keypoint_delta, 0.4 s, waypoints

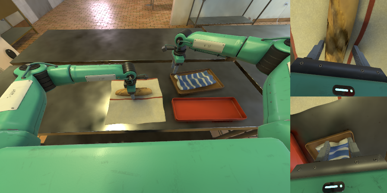R 200 471 557, -1 100 1, -6 -1 100, 48. L -84 561 421, 0 100 9, 5 9 -99, 76. Base. Camera 583, 0 82 57, 100 0 0

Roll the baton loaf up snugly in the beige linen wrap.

R499500500 L495461500 B500500500
